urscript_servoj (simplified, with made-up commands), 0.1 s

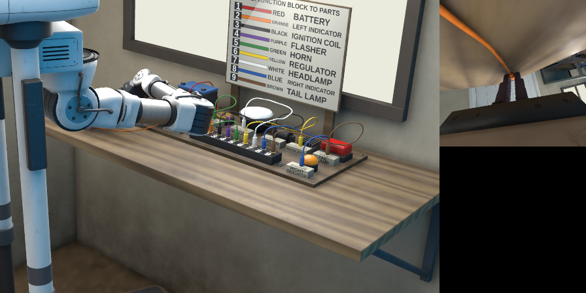R joints -5 75 -90 85 121 -65 111, 477 517 19, -64 42 -64, -55 -84 0, 10. Torso joints 629. Base. Camera -218 -1372 727, 49 80 -36, 86 -51 5
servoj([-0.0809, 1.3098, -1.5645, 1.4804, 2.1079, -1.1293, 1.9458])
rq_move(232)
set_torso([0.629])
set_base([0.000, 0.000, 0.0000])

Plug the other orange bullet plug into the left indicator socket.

servoj([-0.1129, 1.4084, -1.5523, 1.4683, 2.1239, -1.1921, 1.9711])
rq_move(255)
set_torso([0.628])
